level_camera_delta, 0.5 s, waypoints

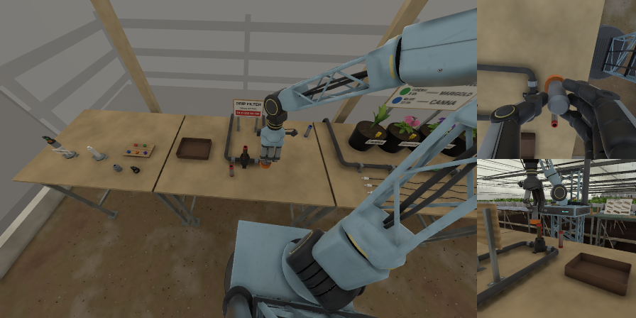R 141 607 469, -1 100 -3, -5 -3 -100, 32, tips 0 -26 175, 30 18 177, 0 29 180, -30 16 177. Camera 817, 0 81 59, 100 0 0

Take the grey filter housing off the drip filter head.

R502598497500534500485t500508497i500500500m500486496r500500500
